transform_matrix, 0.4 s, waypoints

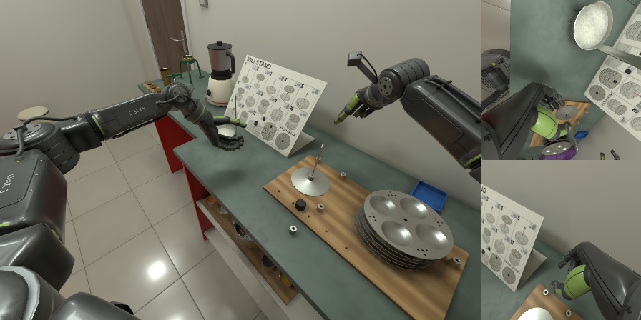R 721 -76 215, 12 39 -91, 96 -27 1, 17, tips 15 24 124, 16 69 126, 6 43 74, -10 40 66, -22 40 59. L 601 211 167, 44 -88 -17, 7 -15 99, 35, tips 15 -22 125, 21 -72 125, 4 -72 125, -12 -72 122, -28 -75 109. Base. Camera 103 30 544, 68 25 -69, 34 -94 0
right matrix: 0.243 0.963 0.117 0.721 0.880 -0.269 0.391 -0.076 0.408 0.008 -0.913 0.215; gripper: 0.017; thumb: 0.015 0.024 0.124; index: 0.016 0.069 0.126; middle: 0.006 0.043 0.074; ring: -0.010 0.040 0.066; little: -0.022 0.040 0.059
left matrix: 0.897 0.074 0.435 0.601 0.441 -0.153 -0.884 0.211 0.001 0.985 -0.170 0.167; gripper: 0.035; thumb: 0.015 -0.022 0.125; index: 0.021 -0.072 0.125; middle: 0.004 -0.072 0.125; ring: -0.012 -0.072 0.122; little: -0.028 -0.075 0.109
base: 0.000 0.000 0.000

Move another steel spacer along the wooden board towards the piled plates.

right matrix: 0.005 1.000 0.005 0.726 0.977 -0.006 0.212 -0.067 0.212 0.004 -0.977 0.065; index: 0.015 0.069 0.126; middle: 0.006 0.043 0.073; little: -0.021 0.040 0.059
left thumb: 0.015 -0.021 0.125; little: -0.027 -0.074 0.109
